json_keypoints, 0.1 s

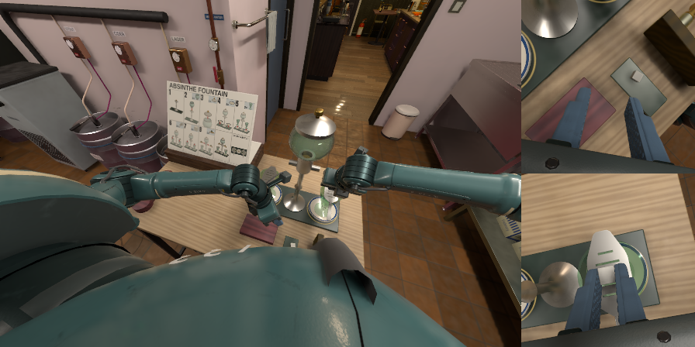R 514 -83 176, 47 1 -88, 2 -100 0, 15. L 363 70 144, 19 -36 -91, -82 -58 6, 36. Base. Head 20 49. Camera 102 27 642, 62 23 -75, 35 -94 0
{"right": {"points": [457.3, -84.9, 281.6, 513.7, -65.6, 176.0, 514.5, -100.7, 175.8]}, "left": {"points": [340.3, 113.4, 253.7, 340.0, 54.3, 145.6, 385.3, 86.2, 142.2]}, "base": [0.0, 0.0, 0.000], "head": [0.356, 0.850]}

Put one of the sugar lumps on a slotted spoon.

{"right": {"points": [457.5, -84.9, 280.5, 514.0, -66.4, 174.9, 514.6, -100.1, 174.8]}, "left": {"points": [328.1, 99.5, 222.1, 322.7, 38.4, 115.3, 372.3, 63.2, 113.0]}}
